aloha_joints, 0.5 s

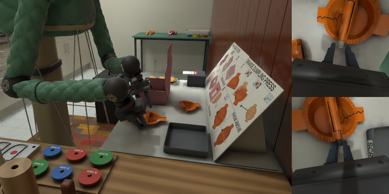R joints -25 5 29 120 42 -82 73, 427 -447 26, 43 29 -85, 90 -14 40, 15. L joints 13 1 -68 102 -2 -82 148, 448 -299 37, 35 -27 -90, -90 16 -40, 28. Torso joints 904. Camera 434 -1220 472, 1 92 -39, 100 -1 0
[0.225, 0.026, -1.191, 1.775, -0.028, -1.439, 2.576, 0.25, -0.428, 0.094, 0.501, 2.093, 0.734, -1.430, 1.275, 0.13, 0.904]

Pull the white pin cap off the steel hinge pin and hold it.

[0.227, 0.023, -1.191, 1.747, -0.026, -1.413, 2.576, 0.25, -0.428, 0.094, 0.501, 2.095, 0.735, -1.431, 1.275, 0.00, 0.903]
